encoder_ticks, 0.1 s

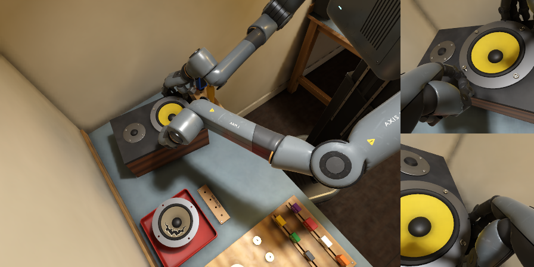R joints 15 20 -34 90 -11 -76 75, 590 -189 166, 5 4 -100, 83 -56 2, 40, tips 13 21 123, 27 81 125, 6 74 124, -15 72 121. L joints 48 24 -59 72 53 -56 20, 616 3 171, -25 0 -97, -80 56 20, 0, tips 35 -77 95, 30 -111 120, 6 -40 64, -13 -38 59. Torso joints 861. Base. Camera 583 409 928, -5 -48 -87, -97 25 -9
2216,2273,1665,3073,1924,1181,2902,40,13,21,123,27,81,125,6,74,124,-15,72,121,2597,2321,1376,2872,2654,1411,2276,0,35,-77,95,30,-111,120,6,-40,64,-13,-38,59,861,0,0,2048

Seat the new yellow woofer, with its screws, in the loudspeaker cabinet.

2212,2277,1662,3080,1918,1182,2899,23,17,24,123,27,76,124,6,75,125,-15,72,121,2592,2325,1380,2876,2668,1425,2249,0,35,-78,94,31,-117,118,6,-40,64,-13,-38,59,861,0,0,2048
